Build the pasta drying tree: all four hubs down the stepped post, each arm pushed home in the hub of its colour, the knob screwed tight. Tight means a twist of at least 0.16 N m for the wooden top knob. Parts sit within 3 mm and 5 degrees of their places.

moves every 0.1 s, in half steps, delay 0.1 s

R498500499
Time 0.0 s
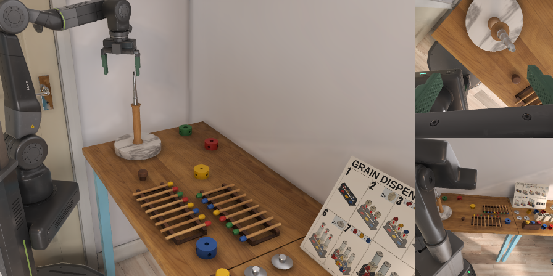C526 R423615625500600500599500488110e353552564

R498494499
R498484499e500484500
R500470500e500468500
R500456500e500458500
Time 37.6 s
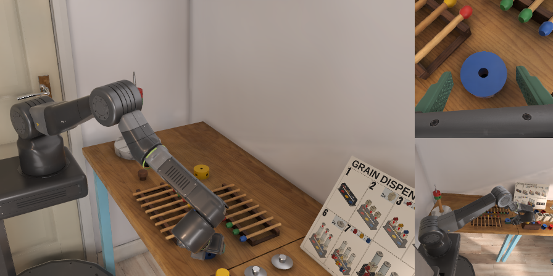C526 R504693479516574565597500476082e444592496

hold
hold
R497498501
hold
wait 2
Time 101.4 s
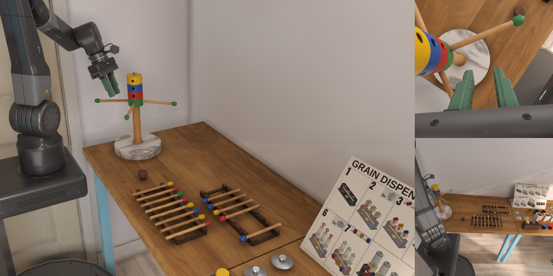C526 R419631613536592484458501409026e365523558

R550486397497566501500
R554500404498568499500
R555512406498568499500
R559528412496568498500
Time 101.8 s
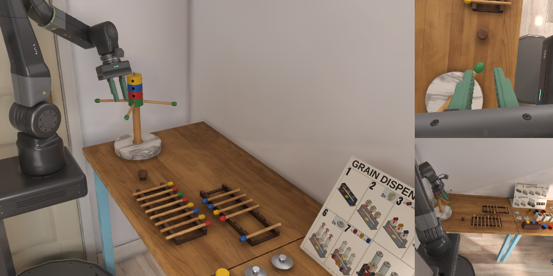C526 R429629591523593470420500440026e362523555

R562540420496568498500
R563554427496568498500
R562566434496566498500
R562574440496562498500
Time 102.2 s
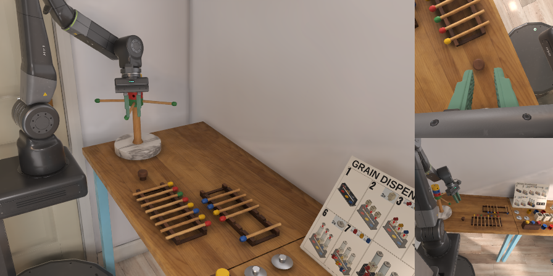C526 R442639575505592461401499486026e374524567

R563580443496560498500
R560584444498558499500
R559586445498558499500
R558586443498558499500
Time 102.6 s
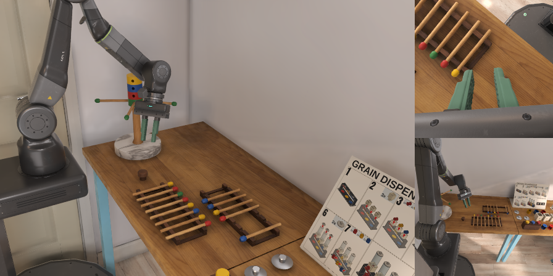C526 R455656562487591461405499530026e401531576

R559586441499556497500
R558582438499556497500
R554576438501554498500
R548564442501548498500
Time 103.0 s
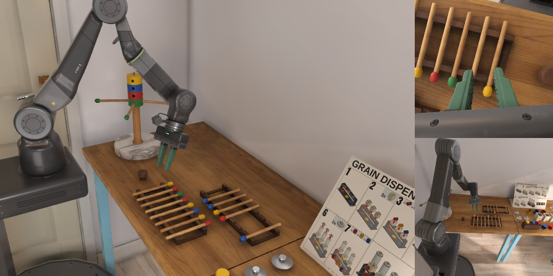C526 R468674550472591470426500568026e428544574

R539552452499540497500
R526536466498528499500
R515520481500518500500
R506508492
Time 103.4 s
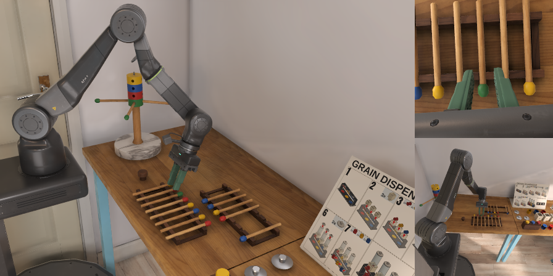C526 R476684540465591478447500585026e443556566

hold
hold
hold
hold
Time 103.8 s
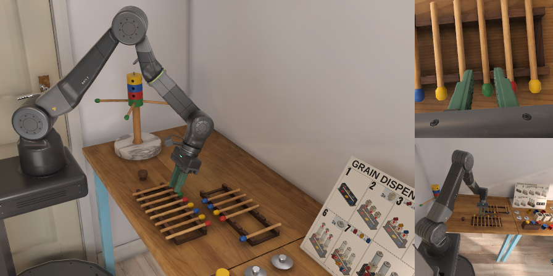C526 R477685540465591479448500586026e444557564

hold
R495496502
hold
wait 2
R491502496
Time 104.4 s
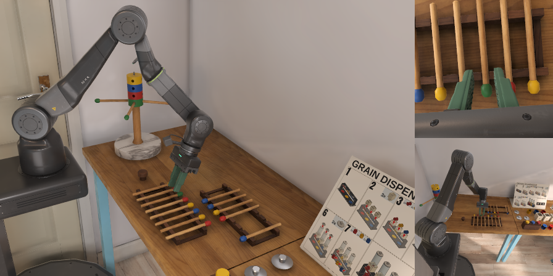C526 R476685540465591479448500586026e444557565

R480506491
R466514483
R455524478
R457532479
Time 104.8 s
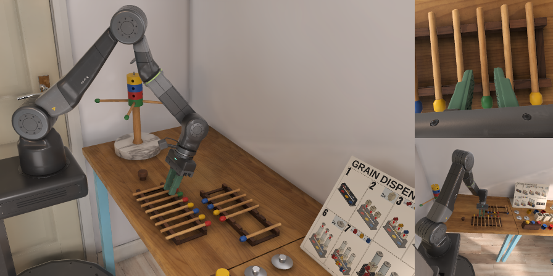C526 R472687537465591479448500586026e443557563

R464536482
R477528488
R485516493
R493506497
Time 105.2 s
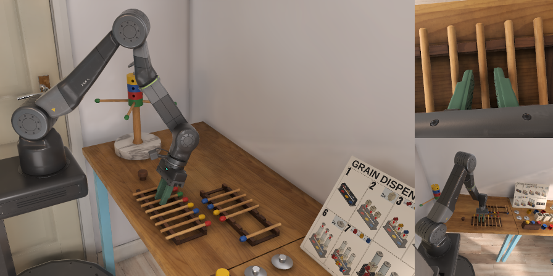C526 R466694534465591479448500586026e445559561

hold
hold
hold
R497498501499500497474
hold
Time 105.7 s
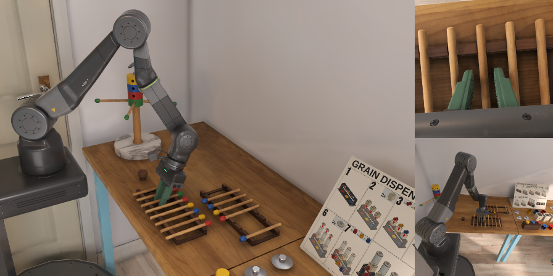C526 R465695533465591479448500586026e446559561

R497498501500500500500
hold
hold
hold
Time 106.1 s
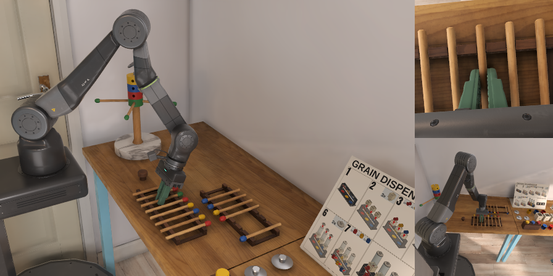C526 R465694533465591479448500586009e446559561

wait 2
R497488501
R497472503
R499448513500498500500
R501426527502496501500
R505412553504494502500
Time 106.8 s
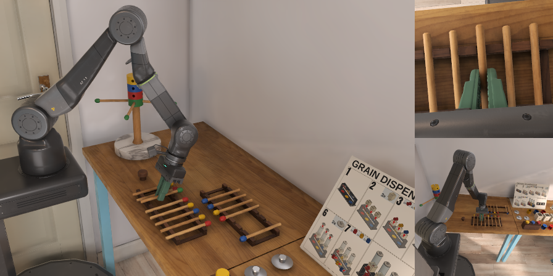C526 R465689534465591479448500585009e442555561

R506406575505490502500
R506408590507488503500
R503414597507488503500
R503420602506488505500
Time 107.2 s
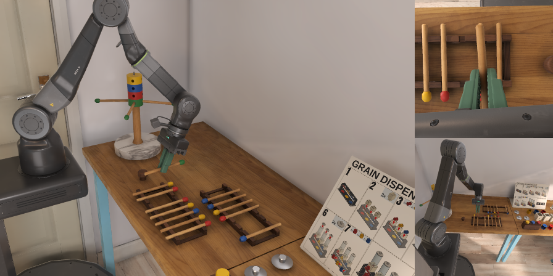C526 R467669549466592480442496581009e429544569

R501424606506486505500
R500432609507486503500
R498436613507484503500
R497440615506484505500
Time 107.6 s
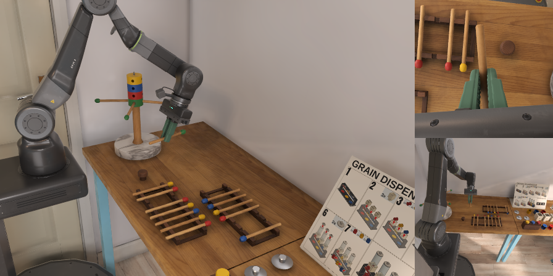C526 R467653572465592480434491575009e418538577

R496446617506484505500
R495452618506482505500
R495456620506482507500
R492460621506480507500
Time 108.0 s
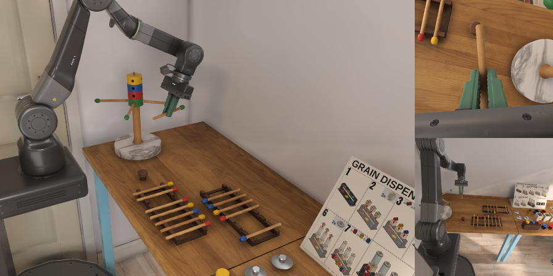C526 R467641597465591480425486565009e413538586

R489466622506480507500
R487474623506478507500
R487482623506476507500
R483490622505472509500
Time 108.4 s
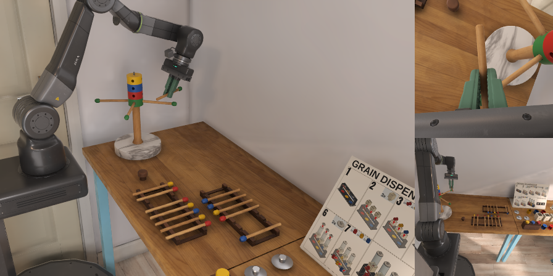C526 R465633624464590477417480552009e412542598

R478502617505470509500
R473522604504466511500
R470540587501462512500
R468556556500462511500
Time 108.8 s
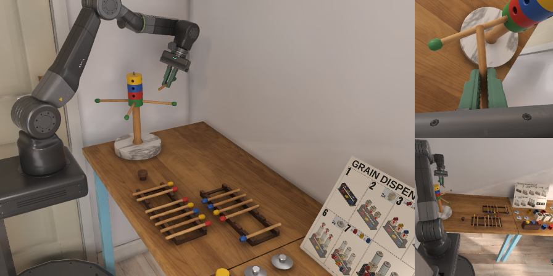C526 R461634650464589471409473531009e413550613

R471560526500466509500
R481546504500478504500
R488530497499486502500
R495512496
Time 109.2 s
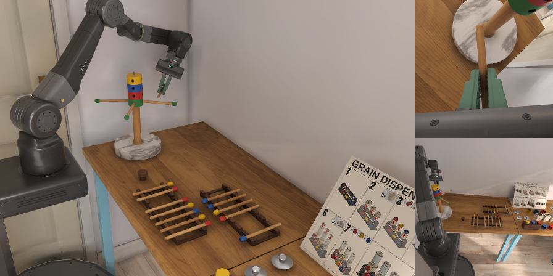C526 R455646658466586462406467508009e412558623

R497502497
hold
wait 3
R500500496
R501500494
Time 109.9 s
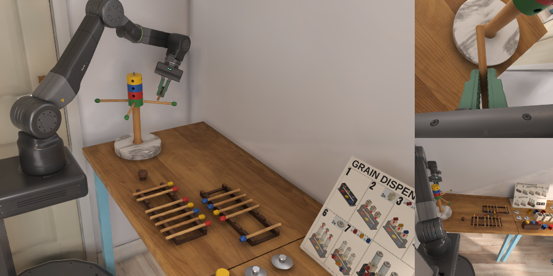C526 R454648658467586461406466506009e412558624

hold
hold
hold
R490496498
R475494498502500501500
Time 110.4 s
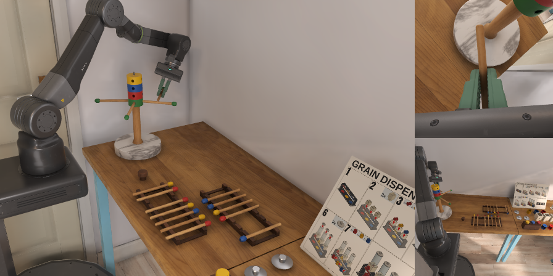C526 R455648657467586461406466506009e412558623

R455492498
R439490495
R431490493500502500500
R434490495
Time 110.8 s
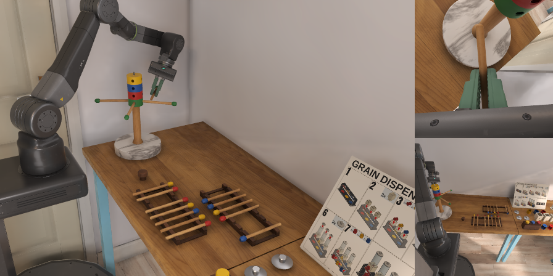C526 R446647657467586461406466505009e407553622

R451492496
R470494498
R485498493
R494498489
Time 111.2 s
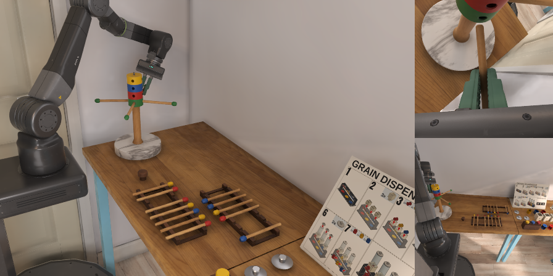C526 R435645656467586461406466506009e401549619

R498498486
R499498487
R499498487
R499498487
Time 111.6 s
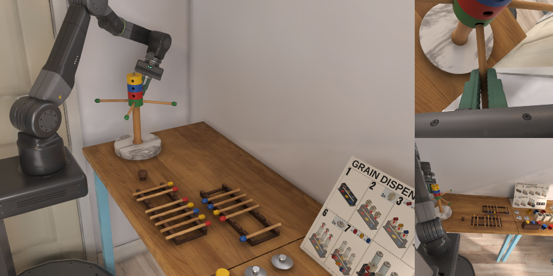C526 R434645654466586461406466506009e400547618

hold
hold
hold
R500498496
R500498491
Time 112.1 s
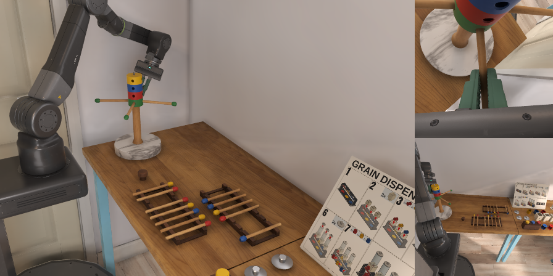C526 R434645653466586461406466506009e400547617

R499498488
R499498488
R499498488
R498498486
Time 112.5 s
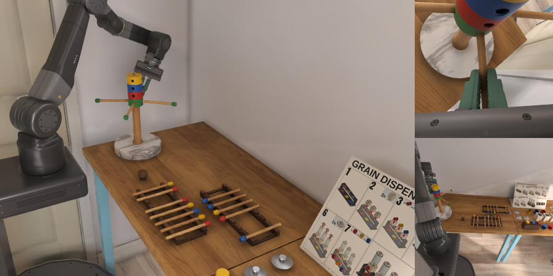C526 R434645652466586462406466506009e400546616

hold
R499498493
hold
hold
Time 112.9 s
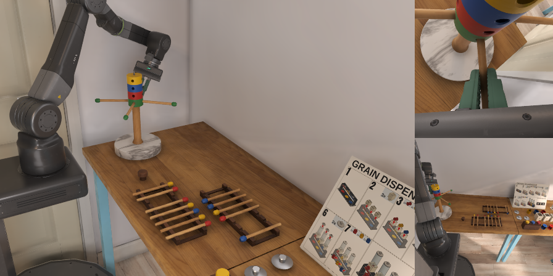C526 R434645650466586462406466506009e400545615

R499500497500500500517
hold
hold
hold
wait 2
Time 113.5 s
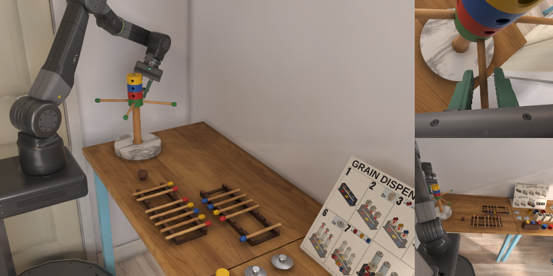C526 R434645650466586461406466506026e400545615

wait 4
R503488503
R509476509
R520464504500502500500
R534458493500504500500
R554458467501510498500
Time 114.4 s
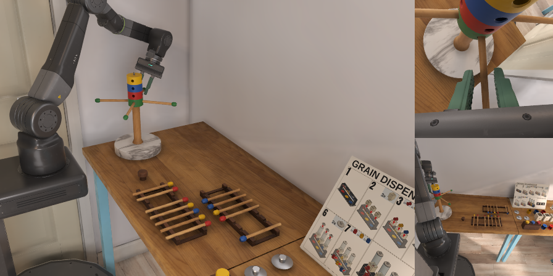C526 R436641651466586462406466507026e400545615

R573462440500514496500
R581468420500518496500
R581476411500524496500
R576490403498528495500
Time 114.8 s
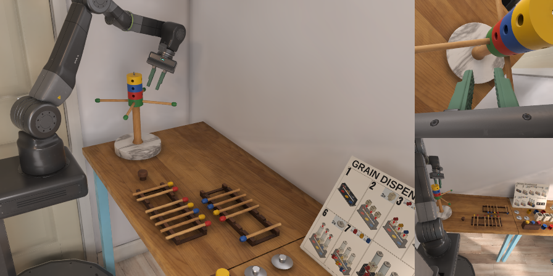C526 R451633641464587465407468516026e406544608

R568504397496530494500
R553524395496532494500
R543540394495534491500
R527554396495534491500
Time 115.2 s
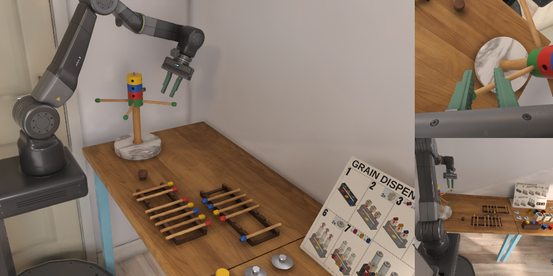C526 R466634619460588473412472538026e414543598

R514566399494534493500
R505574401494532495500
R498578405495530496500
R494580405496526494500
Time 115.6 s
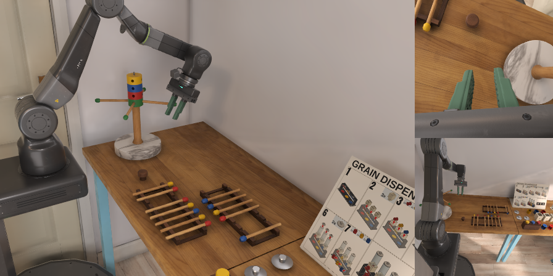C526 R470648597458588479423478560026e421544589

R494580405496524494500
R495578404495524496500
R496576400495522496500
R500572397495518496500
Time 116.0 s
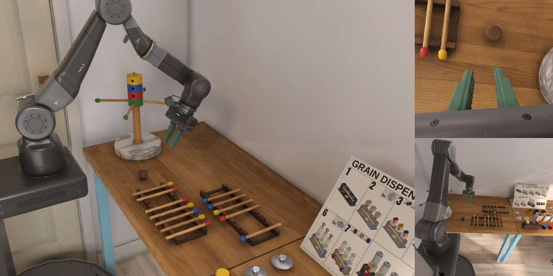C526 R469666576457589485436482575026e430547581

R504566397498516495500
R507554407498514495500
R508542423497510497500
R506528448498506499500
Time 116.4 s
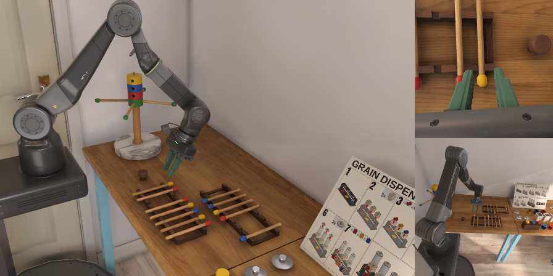C526 R470680554458590489446485583026e440554570

R503516469498504499500
R501506487
R499500497
hold
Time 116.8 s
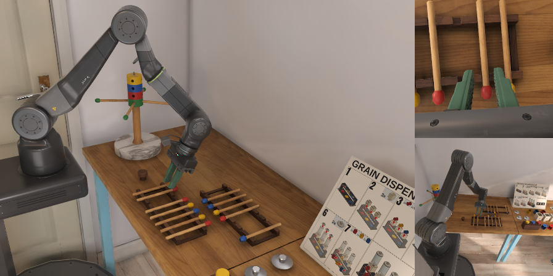C526 R472685546458590490449486585026e444557565

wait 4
R497498503
hold
hold
hold
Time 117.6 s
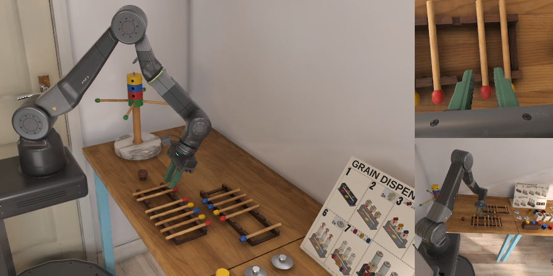C526 R472685547458590490449486585026e443557565

R483506495
R469514486
R454528480501500498500
R448540479
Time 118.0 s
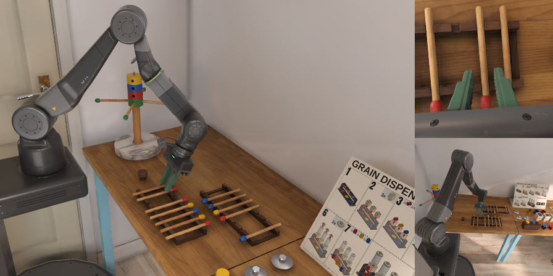C526 R468687545458590490449486585026e443557564

R457538483
R475528491
R488512497
hold
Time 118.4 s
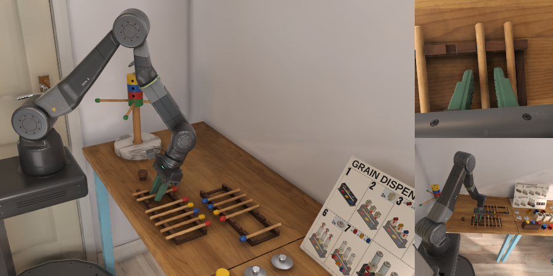C526 R460695541459591490449486585026e445559562

R497498501
hold
R497500501500500500474
hold
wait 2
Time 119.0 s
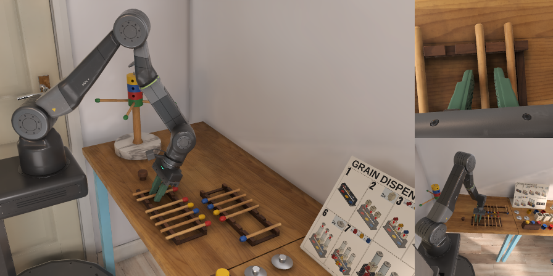C526 R460695541459591490449486585026e446559562

hold
hold
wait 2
R497486501
R497470503
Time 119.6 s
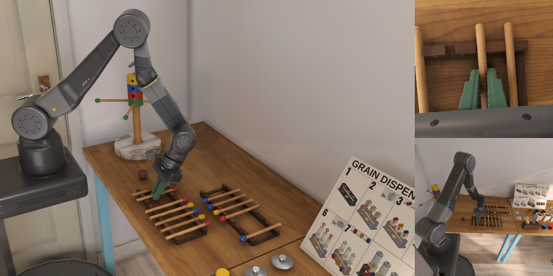C526 R460695541459591490449486585009e446559562

R496450514500498500500
R498432530502494501500
R495416555501488503500
R493408574503484503500
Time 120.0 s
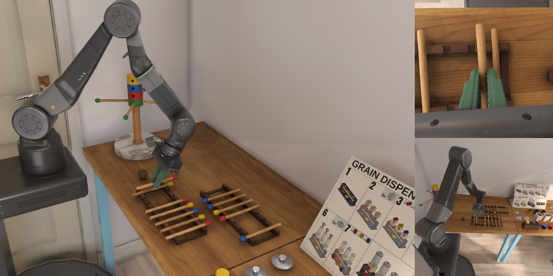C526 R460683546459591489446485583009e439552564

R493408584503482503500
R493410589505480504500
R492414593505478504500
R493416595505478504500
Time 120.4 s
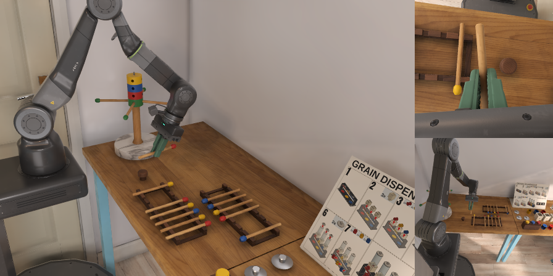C526 R459663565459590485435482574009e424542573

R492420597505476504500
R493426600505476504500
R492430602505474504500
R490434605504472506500
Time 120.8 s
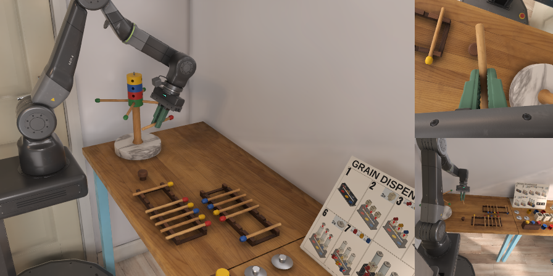C526 R458646586460589480423479560009e412536581

R490442607504472506500
R492448610504472506500
R492458612504470506500
R490468616504470506500
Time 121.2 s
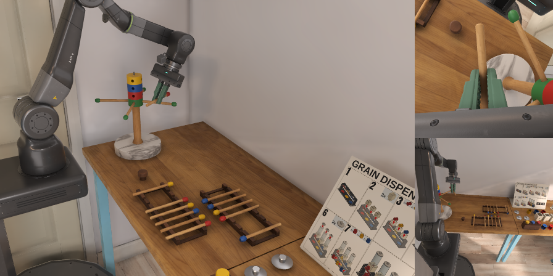C526 R456634610461588473413474541009e407536589

R491480619502470505500
R491494619502470505500
R492514617502470505500
R494528611502472505500
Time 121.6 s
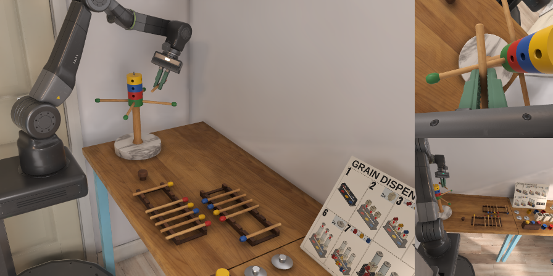C526 R454631636465587465407470520009e407542603

R494534596502478505500
R495534575502482505500
R498528549501488503500
R499518528502494501500
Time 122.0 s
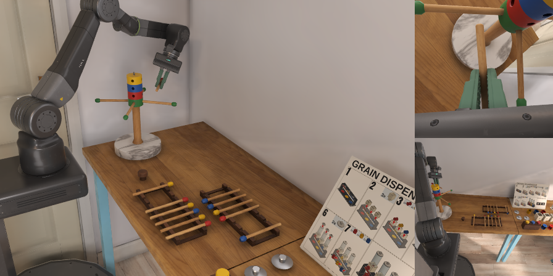C526 R453638656467586460406466504009e409552619

R500506511
R500500500
hold
hold
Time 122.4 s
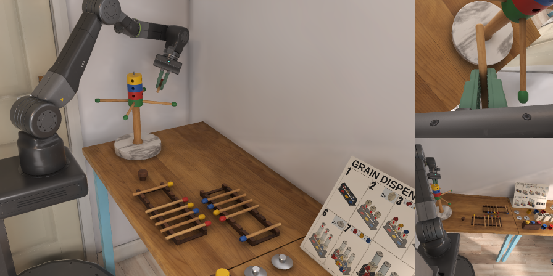C526 R453640658468586460406466502009e410555622

R499498497500498500500
hold
R495498498500500500500
R486496496500502500500
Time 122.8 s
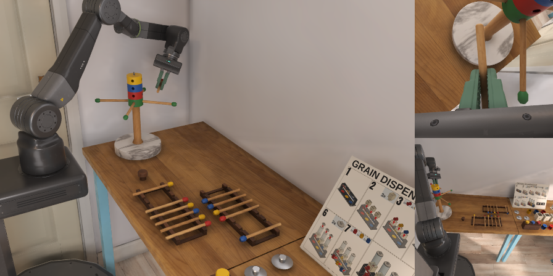C526 R453640658468586460406466502009e410555622

R469494495500504500500
R449494492500506500500
R436492491500506500500
R435490493502506501500
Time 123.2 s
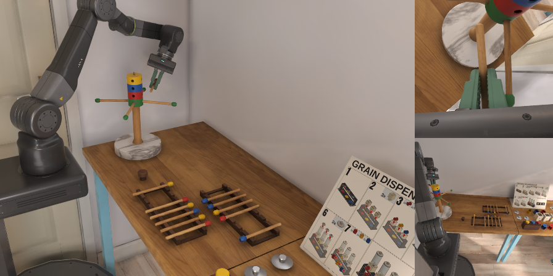C526 R445639657467586461406466505009e406552620

R446492493502506501500
R463496495500506500500
R481498494
R493498490
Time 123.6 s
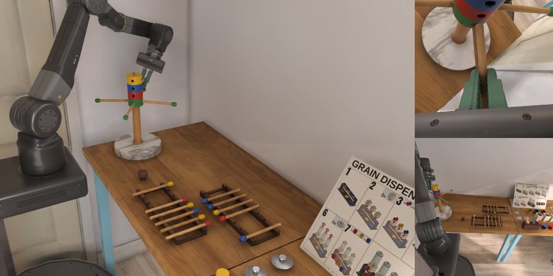C526 R435638657465586463406466509009e400547617

R497498488
R498498486
R499498487
R499498487
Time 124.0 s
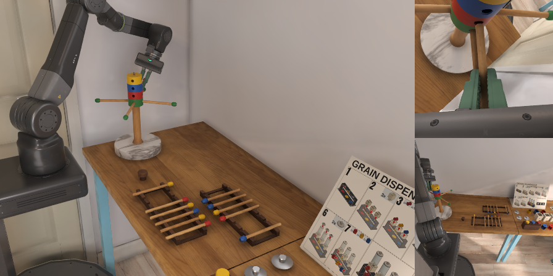C526 R435638655465586463406466509009e399545616

R499498488
hold
hold
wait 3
R501498494
